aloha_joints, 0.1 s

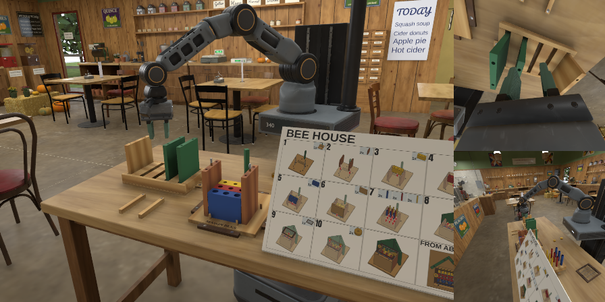R joints 23 51 71 0 58 -66, 586 -217 194, 0 1 -100, 68 -73 0, 37. Torso joints 578. Base. Camera 1210 562 468, -74 -59 -33, -62 78 -3
[0.394, 0.891, 1.243, 0.007, 1.010, -1.151, 0.39, 0.578, 0.000, 0.000, 0.000]

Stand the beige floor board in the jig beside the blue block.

[0.476, 0.948, 1.145, 0.002, 1.048, -1.056, 0.39, 0.578, 0.000, 0.000, 0.000]
